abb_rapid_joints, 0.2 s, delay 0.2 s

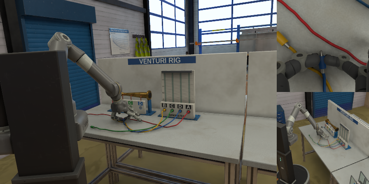R joints -15 53 -51 123 102 45 -38, 568 -256 9, 45 -15 -88, -10 -99 12, 6, tips 0 -18 158, 30 103 173, 0 12 160, -30 112 166. Torso joints 787. Base. Camera -824 -316 479, 98 -4 -20, -5 -100 -6
MoveAbsJ [-14.6,52.7,-50.8,122.6,102.1,44.5,-37.5], vmax, fine, tool0;
g_MoveTo 6.2;
Set_thumb [0.0,-17.6,158.4];
Set_index [30.3,103.4,173.1];
Set_middle [0.0,11.9,159.9];
Set_ring [-30.3,112.2,165.9];
Set_torso [786.9];
Set_base [0.0,0.0,0.0];

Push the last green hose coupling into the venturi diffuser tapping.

MoveAbsJ [-14.1,53.3,-50.5,121.7,102.1,45.3,-39.5], vmax, fine, tool0;
g_MoveTo 17.3;
Set_thumb [0.0,-25.7,157.4];
Set_index [30.3,120.8,160.7];
Set_middle [0.0,22.9,159.9];
Set_ring [-30.3,124.0,157.7];
